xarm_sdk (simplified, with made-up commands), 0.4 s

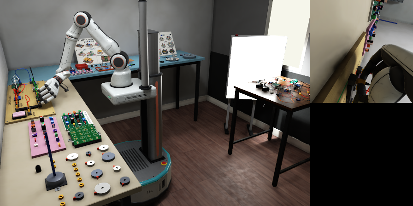R 632 -33 894, 89 10 -44, -10 99 1, 0, tips 23 51 153, 26 82 156, 9 64 89, -14 61 79, -31 59 72. Base. Camera 620 1661 1516, -41 -82 -39, -89 45 -2
arm.set_servo_cartesian([631.8, -32.7, 894.5, 178.4, 63.8, -175.5])
arm.set_gripper_position(0)
arm.move_thumb(23.4, 51.3, 153.4)
arm.move_index(25.7, 81.5, 156.2)
arm.move_middle(9.4, 63.8, 88.9)
arm.move_ring(-14.3, 60.8, 79.2)
arm.move_little(-31.2, 59.0, 72.1)
base.move(0.0, 0.0, 0.0)

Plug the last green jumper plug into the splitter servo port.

arm.set_servo_cartesian([632.7, -33.3, 890.2, 178.2, 63.7, -175.5])
arm.move_thumb(26.5, 67.7, 146.3)
arm.move_index(28.8, 65.4, 147.3)
arm.move_middle(9.4, 63.8, 88.8)
arm.move_ring(-14.8, 60.6, 79.6)
arm.move_little(-30.5, 58.9, 72.1)
base.move(0.0, -0.1, 0.0)
